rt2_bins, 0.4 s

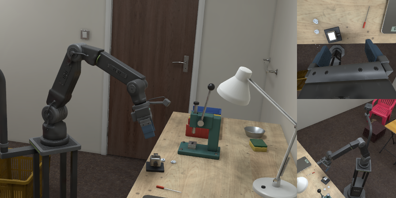R 454 220 179, 31 22 -92, 81 -56 13, 94. Camera 1647 -599 699, -80 54 -26, 54 84 6

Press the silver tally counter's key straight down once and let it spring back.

0 133 135 112 119 134 130 0
